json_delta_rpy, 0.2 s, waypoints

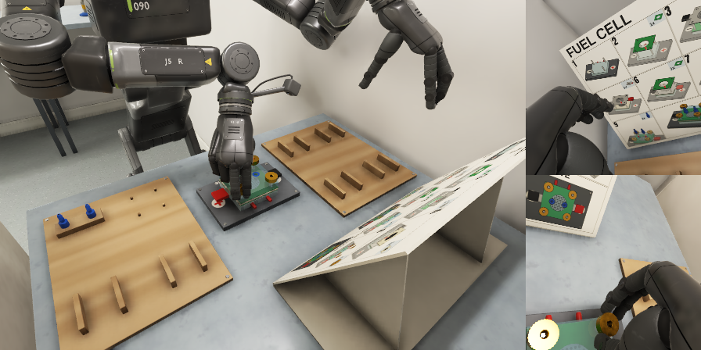R 518 -34 59, 0 0 -100, 81 -58 0, 21, tips 16 27 124, 24 63 126, 6 64 125, -10 42 56, -22 42 51. L 618 225 235, 0 -1 -100, -94 -33 0, 96, tips 15 12 123, 21 -106 124, 4 -106 125, -13 -107 122, -28 -105 102. Base. Camera 889 -249 446, -63 45 -64, 56 83 3

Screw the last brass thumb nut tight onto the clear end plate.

{"right": {"position": {"x": -1.3, "y": 1.2, "z": -0.3}, "rotation": {"roll": 0.3, "pitch": 0.0, "yaw": 52.7}, "grip": 0.25, "thumb": {"thumb_x": -0.4, "thumb_y": -1.6, "thumb_z": 0.0}, "index": {"index_x": 0.0, "index_y": 0.5, "index_z": -1.1}, "middle": {"middle_x": 0.0, "middle_y": 1.5, "middle_z": -0.1}, "ring": {"ring_x": -0.1, "ring_y": -0.7, "ring_z": 0.3}, "little": {"little_x": 0.3, "little_y": 0.0, "little_z": -0.1}}, "left": {"position": {"x": 0.3, "y": -0.2, "z": -0.3}, "rotation": {"roll": 0.1, "pitch": 0.2, "yaw": -0.5}, "thumb": {"thumb_x": 0.1, "thumb_y": -0.3, "thumb_z": 0.1}, "index": {"index_x": -0.1, "index_y": 0.0, "index_z": 0.1}, "middle": {"middle_x": 0.1, "middle_y": -0.3, "middle_z": 0.9}, "ring": {"ring_x": 0.1, "ring_y": 0.9, "ring_z": -0.1}, "little": {"little_x": -0.2, "little_y": -0.4, "little_z": 0.0}}, "base": {"forward": 0.0, "left": -0.2, "turn_left": 0.0}}
